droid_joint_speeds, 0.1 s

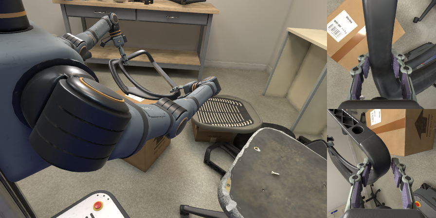R joints 52 -16 36 44 -78 2, 631 131 675, 1 81 -58, 8 -58 -81, 42. L joints 57 40 42 42 -104 -46, 590 511 737, 16 -29 -94, -39 -90 21, 36. Torso joints 477. Camera 13 -425 1166, 57 59 -57, 74 -67 5

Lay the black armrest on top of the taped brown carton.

[0.04, 0.01, -0.10, 0.02, 0.04, -0.05, 0.69, 0.00, -0.01, -0.03, -0.01, 0.03, -0.01, 0.75, -0.082]
